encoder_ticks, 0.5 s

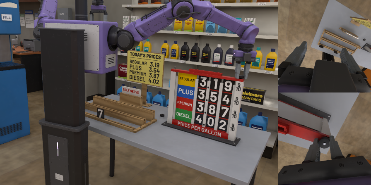R joints 5 126 121 66 -8 -83 128, 231 -778 346, 0 0 -100, 31 -95 0, 28. L joints 153 16 33 72 10 -111 61, 530 179 563, 0 0 -100, 0 -100 0, 94. Torso joints 821. Base. Camera -1043 -727 558, 91 33 -26, 36 -93 4
2109,3481,3424,2794,1956,1107,3506,28,3787,2225,2426,2869,2157,780,2744,94,821,0,0,2048

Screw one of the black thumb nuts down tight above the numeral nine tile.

2108,3481,3425,2792,1959,1106,3511,47,3787,2224,2426,2868,2157,780,2744,94,821,0,0,2048
